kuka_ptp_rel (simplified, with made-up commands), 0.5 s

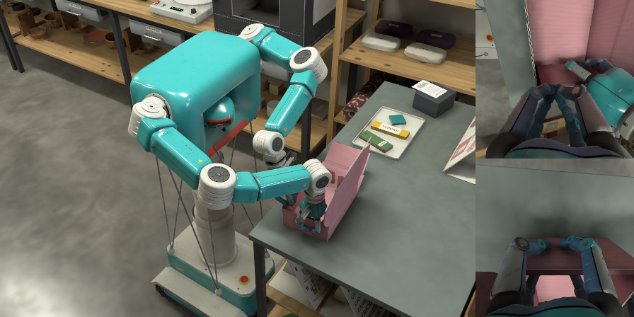R joints 78 32 -79 77 84 -80 -79, 513 -111 38, 0 -1 -100, -76 65 0, 30, tips 0 -17 120, 17 0 120, 0 26 121, -26 0 121. L joints 107 3 -96 77 86 -70 -34, 433 -111 104, 33 3 -94, 62 75 24, 2, tips 0 8 123, 7 0 124, 0 -8 123, -7 0 124. Torso joints 424. Base. Camera 1001 -1045 1206, -48 59 -65, 80 59 -6

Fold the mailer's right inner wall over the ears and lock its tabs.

R: PTP_REL {A1 0.33, A2 0.14, A3 0.25, A4 0.28, A5 0.20, A6 -0.42, A7 0.17}
R: GRIP(11.3)
L: PTP_REL {A1 0.01, A2 0.04, A3 -0.02, A4 0.14, A5 -0.05, A6 0.03, A7 0.12}
L: GRIP(0.5)
L: SET_index({index_x 1.0, index_y 0.0, index_z 0.5})
